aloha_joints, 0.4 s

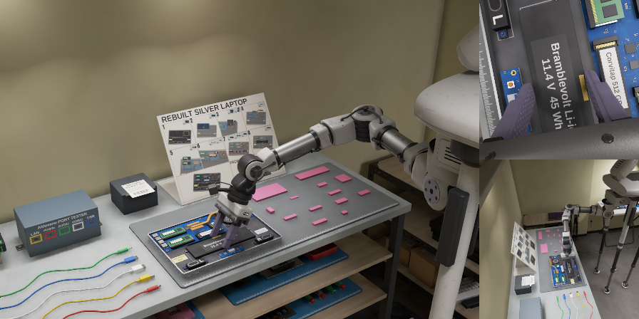R joints 19 96 -104 97 -80 48 -13, 711 348 36, 3 47 -88, 100 -6 0, 57. Torso joints 665. Base. Camera -431 1114 962, 72 -53 -44, -59 -81 0
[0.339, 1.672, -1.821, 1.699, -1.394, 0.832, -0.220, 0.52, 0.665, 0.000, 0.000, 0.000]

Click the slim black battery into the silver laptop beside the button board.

[0.324, 1.651, -1.841, 1.680, -1.408, 0.818, -0.223, 0.43, 0.664, 0.000, 0.000, 0.000]
